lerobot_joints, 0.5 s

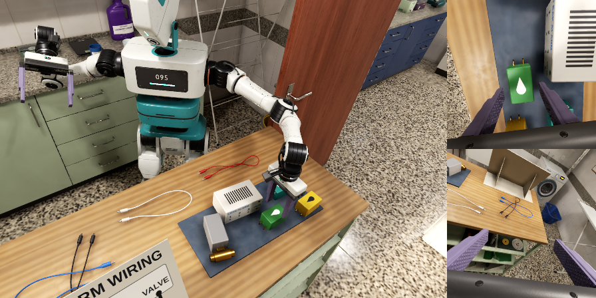R joints -18 64 79 142 -80 90 -7, 349 -351 318, 82 25 -52, 47 -81 36, 128. L joints 80 54 -63 63 -104 104 -46, 539 470 97, 0 0 -100, -78 -62 0, 68. Torso joints 374. Base. Camera 1154 250 919, -73 1 -68, -5 100 8
{"right_j1.pos": -18.0, "right_j2.pos": 63.7, "right_j3.pos": 78.9, "right_j4.pos": 142.0, "right_j5.pos": -79.6, "right_j6.pos": 89.9, "right_j7.pos": -6.7, "right_grip.pos": 100, "left_j1.pos": 79.6, "left_j2.pos": 53.7, "left_j3.pos": -63.0, "left_j4.pos": 62.6, "left_j5.pos": -104.3, "left_j6.pos": 103.6, "left_j7.pos": -45.6, "left_grip.pos": 53, "t1.pos": 373.7, "forward.pos": 0.0, "left.pos": 0.0, "turn_left.pos": 0.0}

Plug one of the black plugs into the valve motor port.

{"right_j1.pos": -18.0, "right_j2.pos": 63.6, "right_j3.pos": 79.0, "right_j4.pos": 142.0, "right_j5.pos": -79.6, "right_j6.pos": 90.0, "right_j7.pos": -6.7, "right_grip.pos": 100, "left_j1.pos": 75.4, "left_j2.pos": 53.7, "left_j3.pos": -63.7, "left_j4.pos": 62.4, "left_j5.pos": -104.4, "left_j6.pos": 98.8, "left_j7.pos": -46.8, "left_grip.pos": 53, "t1.pos": 373.7, "forward.pos": 0.0, "left.pos": 0.0, "turn_left.pos": 0.0}
